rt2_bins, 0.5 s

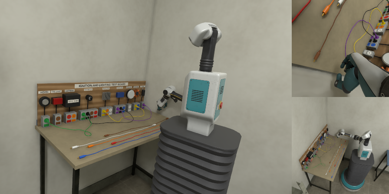R 468 -587 79, 18 -67 -72, 51 69 -52, 9, tips 18 30 106, 18 65 108, 7 43 74, -10 41 66, -22 39 60. Base. Camera -226 955 555, 49 -84 -22, -85 -52 12

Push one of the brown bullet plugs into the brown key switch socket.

0 112 132 120 151 106 65 231 128 128 128 128 128 128 128 128 128 128 128 128 128 128 128 128 128 128
